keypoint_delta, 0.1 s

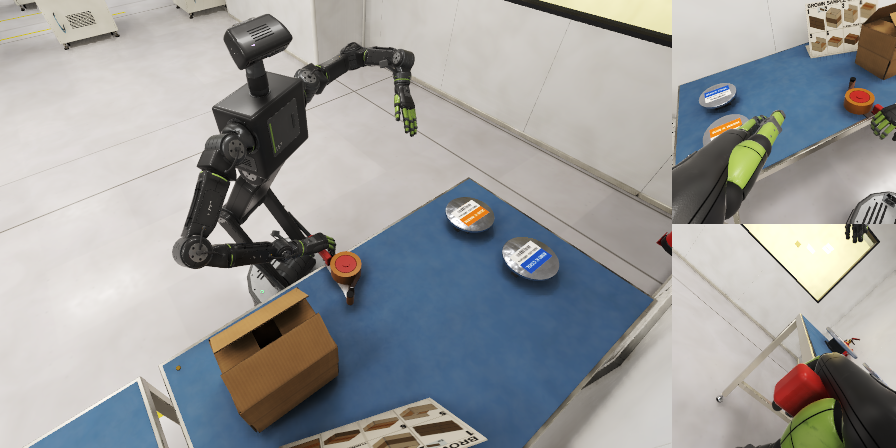R -77 1077 823, 37 91 17, 73 -40 55, 45, tips 41 -2 122, 23 58 121, 5 60 119, -13 59 116, -28 61 110. L 182 742 1165, -43 89 -14, -48 -9 87, 29, tips 56 -104 74, 27 -144 97, 4 -153 102, -18 -144 98, -39 -120 89. Base. Camera 1851, -2 75 66, 100 3 0

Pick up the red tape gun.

R500501500506496505493503495t509500498i498489495m500490494r501489494l504490497 L500500500502500496498500504t500500500i500500500m500501500r500500500l499497496 B500500500
